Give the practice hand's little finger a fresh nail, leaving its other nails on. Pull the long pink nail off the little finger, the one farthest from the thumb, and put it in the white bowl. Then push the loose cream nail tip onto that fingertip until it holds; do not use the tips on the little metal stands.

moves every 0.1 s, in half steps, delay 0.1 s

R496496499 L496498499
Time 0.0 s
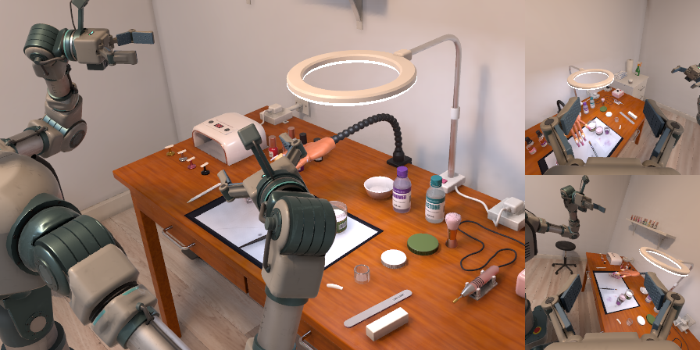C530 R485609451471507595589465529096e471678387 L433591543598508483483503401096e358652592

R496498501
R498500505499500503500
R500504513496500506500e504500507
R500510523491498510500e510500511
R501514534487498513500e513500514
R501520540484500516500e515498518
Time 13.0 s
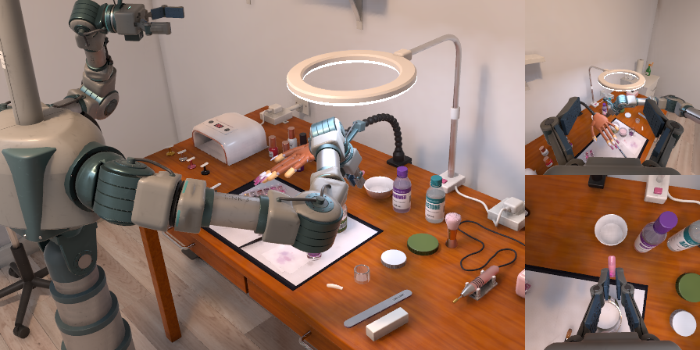C530 R540702582533584542578500438009e506660481 L444591587598508483483503402096e369652636

R546532565
R540530556
R529532541
R521534529
R515536518
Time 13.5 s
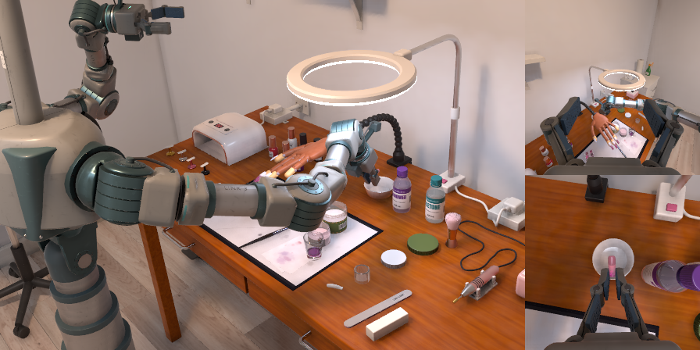C530 R552712598533585542578501438009e502663501 L444591587598508483483503402096e370652636

R510536511
R505528509
R502520506
R501510502
R498504501500500500513
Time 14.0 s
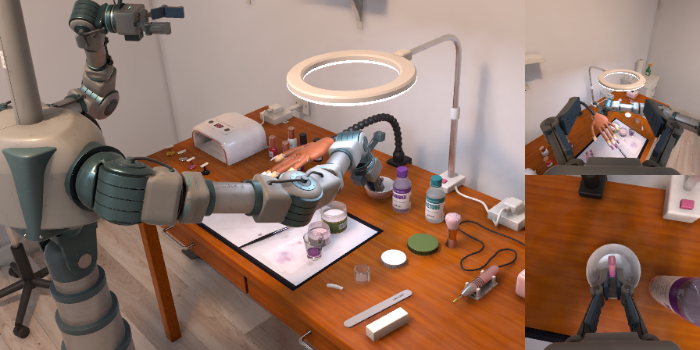C530 R555721602534584542578500438009e499665509 L443591587598508483483503402096e370651636

hold
hold
R497496499
hold
hold
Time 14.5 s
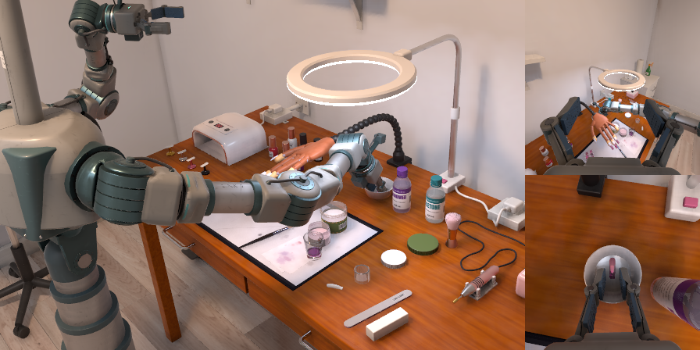C530 R555722603534584542578500438022e498666510 L443591587598508483482503402096e369652636

hold
hold
hold
R497494497
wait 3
R494484496
R491470492
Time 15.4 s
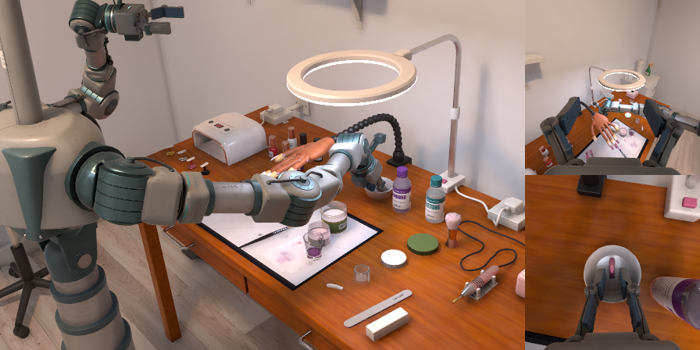C530 R556722602534584542578500437022e498665509 L443591587598508483482503402096e369652636

R487452486
R480440477
R467434459
R454436440497498503500
R446450423494494506500
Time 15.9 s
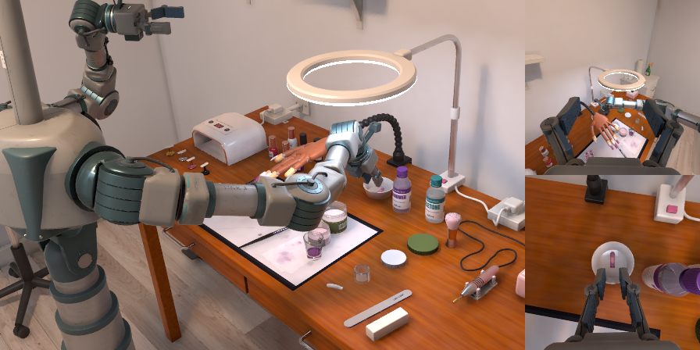C530 R552711598534584542578500437022e503662498 L443591587598508483482503402096e369652636

R443466414490490508500e516478418
R443478408487486511500
R445482407485480512500
R455488412482470510500
R466494419482460508500
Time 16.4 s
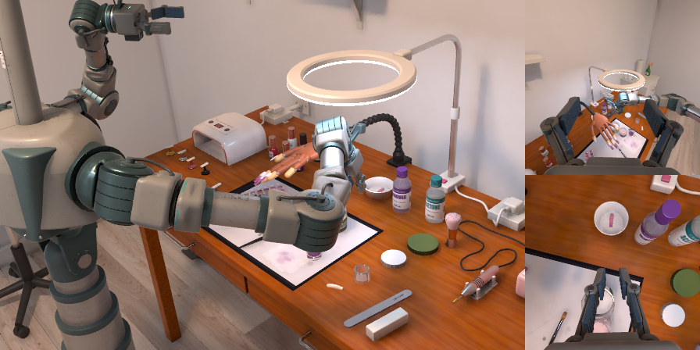C530 R536701574525589538584499446022e507657474 L443591587598508483482503402096e369652636

R474498424482456508500
R480498429484454508500
R483498432483454506500
R481500433483452506500
R482502436484452503500
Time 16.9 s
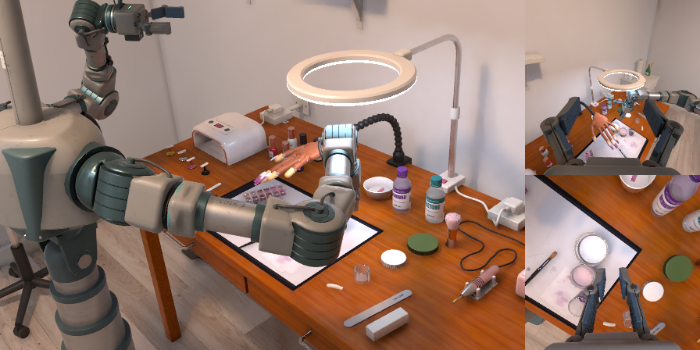C530 R530701553507595529599498483022e506652460 L444591587598508483482503402096e369652636

R484506440485452501500
R482508443487452500500
R483510445489454499500
R486510446489454498500
R486508446489452498500
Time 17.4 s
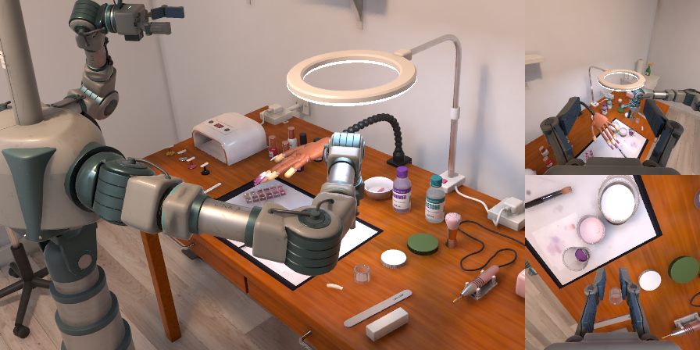C530 R526703537496598518596499528022e504649451 L443591587598508483482503402096e369652636

R484508448490452497500
R484512448490454495500
R483518451490454495500
R484522455492454494500
R484524461494458494500
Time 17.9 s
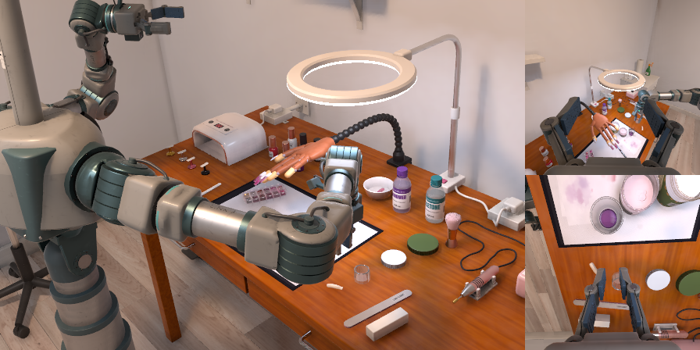C530 R522708523495600506574500567022e501647443 L443591587598508483482503402096e369652636

R484522465496462493500
R486518473496468495500
R490514478497476497500
R492510484497482499500
R494506487497488499500
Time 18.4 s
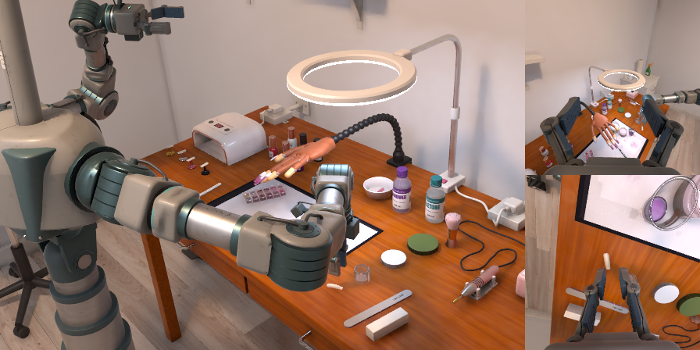C530 R519714514499600501548500588022e498645437 L443591587598508483482503402096e369652636

R496502493499494498500
R497498497499496498500
hold
hold
hold
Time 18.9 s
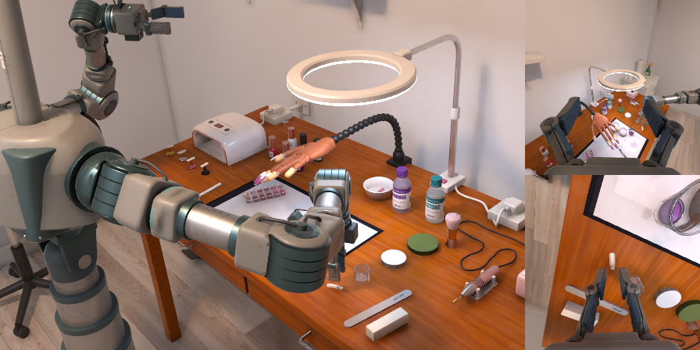C530 R519716512500600500542500591022e498645436 L444591587598508483482503402096e369652636

hold
hold
R499496503
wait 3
R494508500500500500497
R492520501
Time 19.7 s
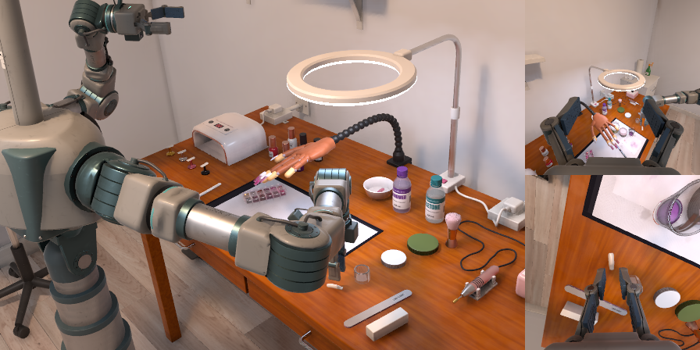C530 R519716512500600500542500591022e498645437 L443591587598508483483503402096e369652636

R492526501
R492526501
R492522501
R494516500
R497512499
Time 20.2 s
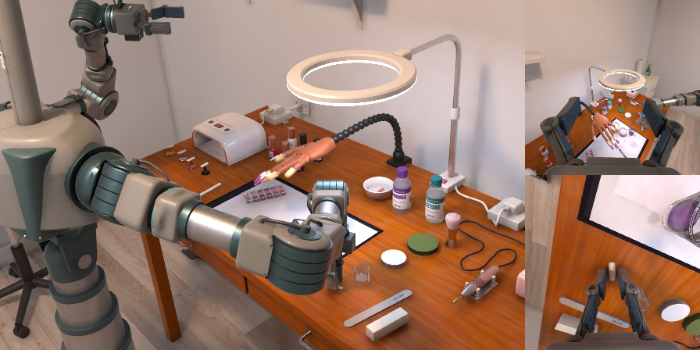C530 R517723513500600500542500591019e498648438 L444591587598508483483503402096e369652636

R498510501
R498506501
hold
R497508499
hold
hold
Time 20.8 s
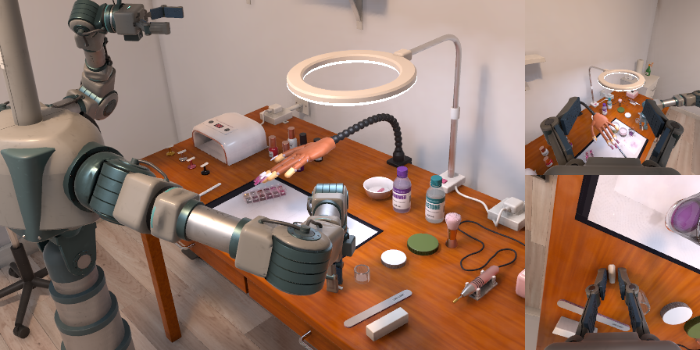C530 R517724513500600500542500591019e498648438 L443591587598508483483503402096e369652636

R497502499
R497500499500502500494
R497498499
hold
hold
hold
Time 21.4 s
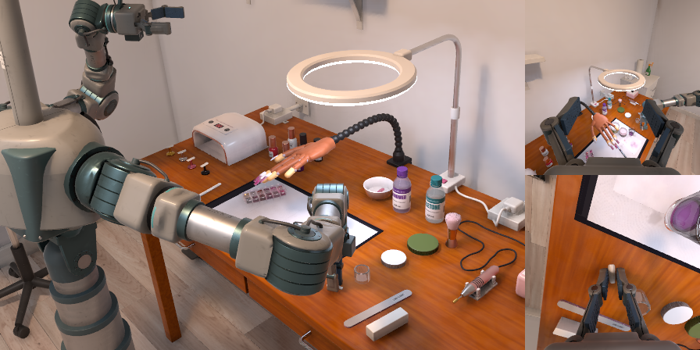C530 R517724513500600500543500590013e498648438 L443591587598508483482503402096e369652636

hold
R497498499498500501497
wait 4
R497496499
R497492499
R498490501
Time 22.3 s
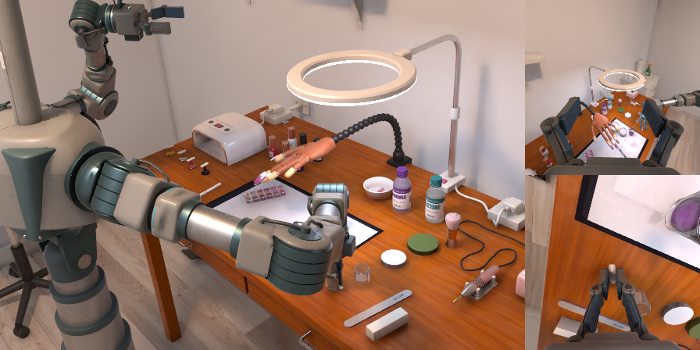C530 R517724513499600500543501590011e498648438 L443591587598508483482503402096e369652636

R496488501
R496488501
R498486501
R497482499
R497482499
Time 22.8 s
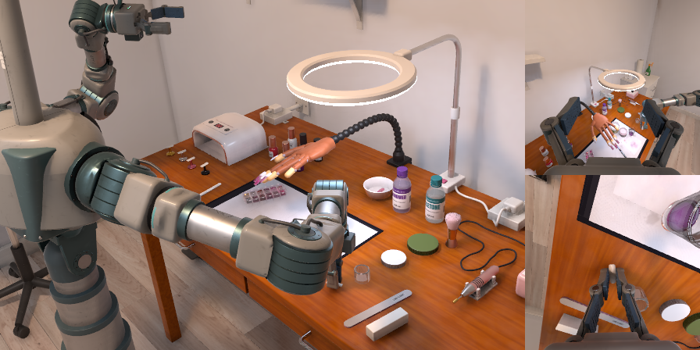C530 R517722513499600500543501590011e498648438 L443591587598508483482503402096e369652636

R498482501
R498484501
R498488501
R498492501
R497494499
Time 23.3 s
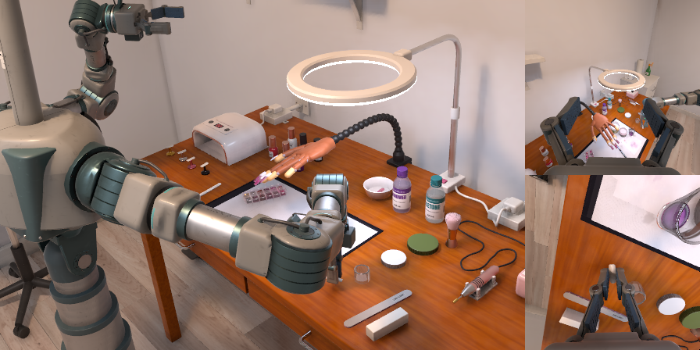C530 R517719513499600500543501590011e498647437 L443591587598508483482503402096e369652636

hold
hold
R498496501
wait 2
R497488499
R496478501
R491466505502506499500
